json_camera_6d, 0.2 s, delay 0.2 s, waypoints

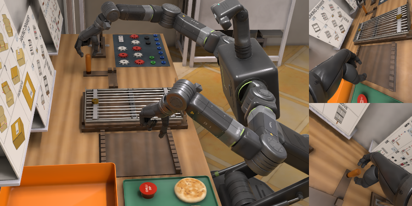R -305 -226 1941, -5 84 54, -99 3 -13, 40, tips 15 19 124, 24 74 125, 6 74 125, -10 40 66, -21 39 60. L 3 92 1396, -5 84 54, 72 40 -56, 21, tips 15 -21 124, 15 -72 126, 6 -44 74, -10 -40 66, -21 -39 60. Base. Camera 1803, 5 -84 -54
{"right": {"position": [-0.305, -0.226, 1.941], "rotation": [0.121, 0.540, -0.833, -0.992, 0.025, -0.127], "gripper": 0.040, "thumb": [0.015, 0.019, 0.124], "index": [0.024, 0.074, 0.125], "middle": [0.006, 0.074, 0.125], "ring": [-0.010, 0.040, 0.066], "little": [-0.021, 0.039, 0.060]}, "left": {"position": [0.003, 0.092, 1.396], "rotation": [0.689, -0.366, 0.625, 0.723, 0.405, -0.560], "gripper": 0.021, "thumb": [0.015, -0.021, 0.124], "index": [0.015, -0.072, 0.126], "middle": [0.006, -0.044, 0.074], "ring": [-0.010, -0.040, 0.066], "little": [-0.021, -0.039, 0.060]}, "base": [0.000, 0.000, 0.000]}

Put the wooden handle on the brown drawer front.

{"right": {"position": [-0.306, -0.209, 1.952], "rotation": [0.132, 0.543, -0.829, -0.990, 0.029, -0.139], "gripper": 0.040, "thumb": [0.015, 0.019, 0.124], "index": [0.024, 0.074, 0.125], "middle": [0.006, 0.074, 0.125], "ring": [-0.010, 0.041, 0.065], "little": [-0.021, 0.039, 0.059]}, "left": {"position": [0.003, 0.092, 1.396], "rotation": [0.690, -0.366, 0.625, 0.723, 0.405, -0.560], "gripper": 0.023, "thumb": [0.015, -0.021, 0.124], "index": [0.015, -0.072, 0.126], "middle": [0.006, -0.044, 0.074], "ring": [-0.010, -0.040, 0.066], "little": [-0.021, -0.039, 0.060]}, "base": [0.000, 0.000, 0.000]}
